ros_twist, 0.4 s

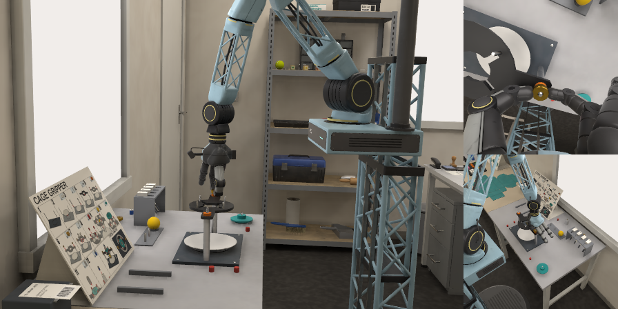R 515 76 156, 1 0 -100, 19 -98 0, 22, tips 0 -24 157, 30 127 155, 0 21 159, -30 125 157. Base. Camera 515 1873 574, -3 -99 -15, -100 2 3

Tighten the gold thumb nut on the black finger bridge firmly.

twist: {linear: {x: 0.002, y: 0.004, z: 0.000}, angular: {x: 0.00, y: -0.02, z: -1.76}}
gripper: {position: 0.008}
thumb: {thumb_x: 0.000, thumb_y: 0.000, thumb_z: 0.000}
index: {index_x: 0.000, index_y: 0.000, index_z: 0.000}
middle: {middle_x: 0.000, middle_y: 0.000, middle_z: 0.000}
ring: {ring_x: 0.000, ring_y: 0.000, ring_z: 0.000}
cmd_vel: {linear: {x: 0.000, y: 0.000}, angular: {z: 0.000}}
